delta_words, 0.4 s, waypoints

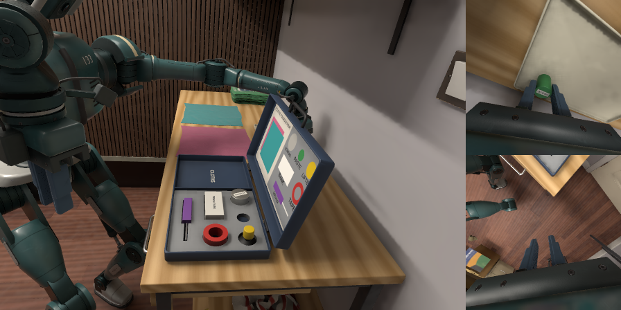R -221 256 312, -1 100 0, 87 1 -49, 22. L 280 439 923, 25 96 9, -36 1 93, 29. Base. Camera 474, 4 47 88, 100 -8 0

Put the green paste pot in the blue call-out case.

R up 1 L left 30 up 60 cw 1 close 29 B500500500
